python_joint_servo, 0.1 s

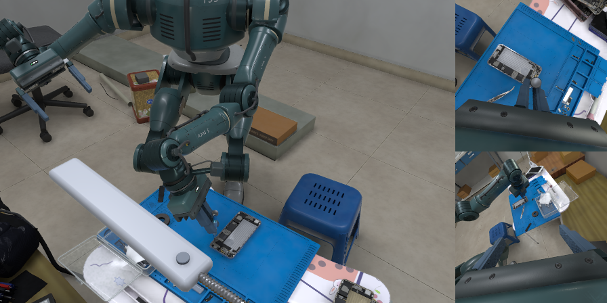R joints 21 52 3 117 -84 84 -13, 435 -238 755, 34 72 -60, 78 -57 -24, 110. L joints 57 -10 -28 42 -10 -105 101, 602 140 564, 7 49 -87, 99 -16 -1, 9. Torso joints 99. Camera 1133 235 1196, -78 -9 -61, -13 99 2
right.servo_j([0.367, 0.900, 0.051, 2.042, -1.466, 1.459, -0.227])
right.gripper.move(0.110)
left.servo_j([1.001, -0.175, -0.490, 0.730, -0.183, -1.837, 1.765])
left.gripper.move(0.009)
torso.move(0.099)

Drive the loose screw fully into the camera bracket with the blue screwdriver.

left.servo_j([0.998, -0.175, -0.490, 0.744, -0.184, -1.848, 1.764])
left.gripper.move(0.000)
